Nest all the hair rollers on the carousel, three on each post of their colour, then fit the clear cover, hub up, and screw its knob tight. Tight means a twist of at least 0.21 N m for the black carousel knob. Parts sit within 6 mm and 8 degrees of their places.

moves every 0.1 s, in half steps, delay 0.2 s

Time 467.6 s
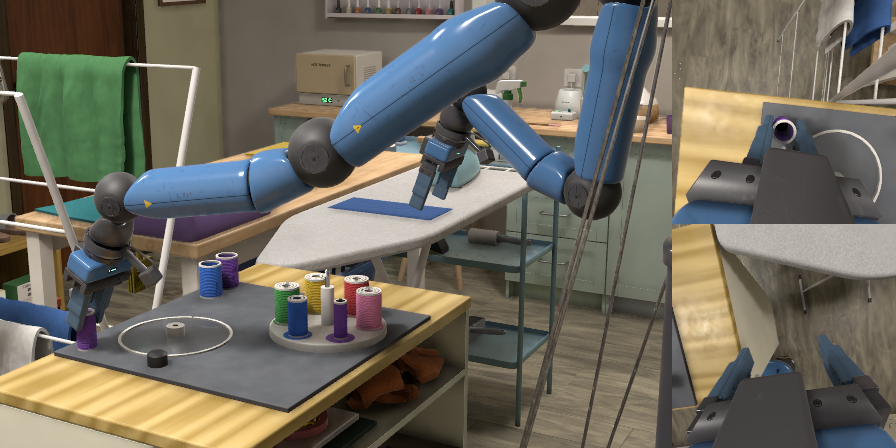C514 R543619758470594518551500586094e609602695 L398640646466591525558500582031e493567612

L502482500
L504464499
L524452500
L546446499500502500500
L571448499500504500500
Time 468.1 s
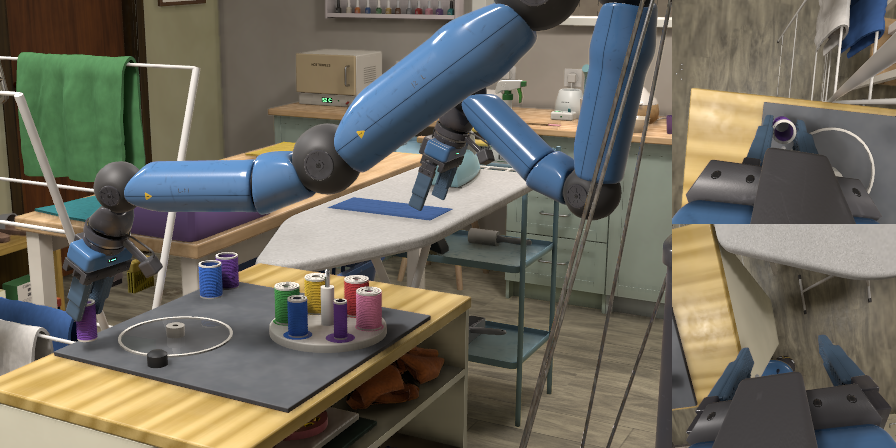C514 R543620758471594518551500586094e609602695 L398635646466591524558500582031e495570611

L589454498500508500500
L599462498500510500500
L601466500500510500500
L603472500500508498500
L603478500500508498500
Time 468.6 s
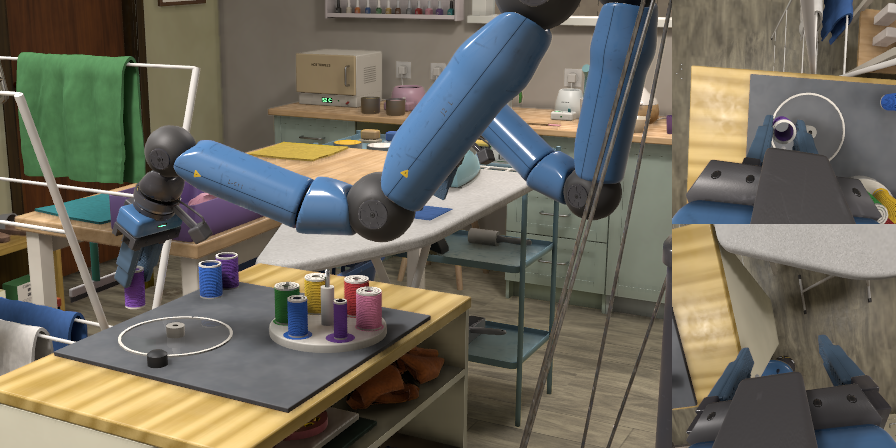C514 R543620758471594518551500586094e609602695 L421622645466590526562500578031e513586608

L605484500502510500500
L607488499502510500500
L607492497500510498500
L607496499500510498500
L607500499500510498500
